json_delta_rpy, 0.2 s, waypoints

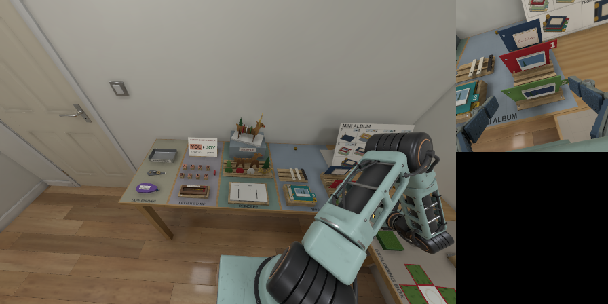R 386 -463 90, 76 0 -65, 0 -100 -1, 138. Base. Camera 2 139 781, 71 3 -71, 5 -100 0

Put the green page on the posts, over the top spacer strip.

{"arm": {"position": {"x": 8.3, "y": 0.0, "z": -7.3}, "rotation": {"roll": -0.1, "pitch": 0.1, "yaw": -0.2}}, "base": {"forward": 0.0, "left": 0.1, "turn_left": 0.0}}
